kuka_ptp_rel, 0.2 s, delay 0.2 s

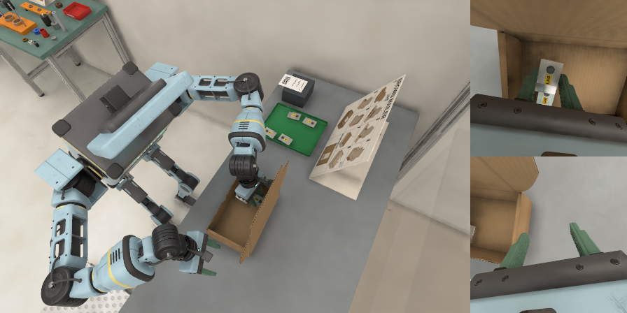R joints 127 45 -77 103 81 -79 32, 604 -181 947, 43 23 -88, 45 -89 -1, 70. L joints 137 23 -99 91 88 -80 66, 593 87 879, 25 0 -97, -4 -100 -1, 36. Torso joints 296. Base. Camera 814 -254 1864, -34 39 -86, 82 56 -7

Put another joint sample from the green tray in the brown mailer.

R: PTP_REL {A1 0.02, A2 -0.07, A3 -0.01, A4 -0.04, A5 -0.01, A6 -0.03, A7 0.02}
L: PTP_REL {A1 -0.67, A2 0.11, A3 -0.17, A4 0.04, A5 -0.46, A6 0.46, A7 -0.13}
L: GRIP(50.5)
